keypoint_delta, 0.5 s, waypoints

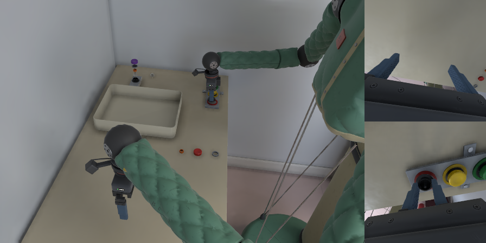R 196 955 1309, 12 99 -2, 11 0 99, 29. L -114 727 516, 0 100 0, 12 0 99, 110. Base. Camera 1803, 3 65 76, 100 -4 0

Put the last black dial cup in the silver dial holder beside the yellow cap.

R504504500501500514498500486 L500500500 B500500500
